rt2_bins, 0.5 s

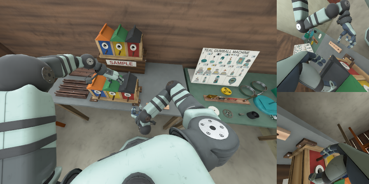R 375 -113 869, 92 -39 -8, 20 62 -76, 55, tips 13 6 104, 20 73 105, 5 73 105, -8 34 56. L 513 -19 1042, 16 -8 -98, 45 89 0, 54, tips 12 -6 104, 20 -73 106, 5 -73 105, -8 -34 55. Base. Camera 117 -25 1518, 49 -19 -85, -35 -94 0

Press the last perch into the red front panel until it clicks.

0 98 90 144 128 128 128 81 128 128 128 128 128 128 128 128 128 128 128 128 119 191 140 128 128 128 82 128 128 128 128 128 128 128 128 128 128 128 128 128 128 128
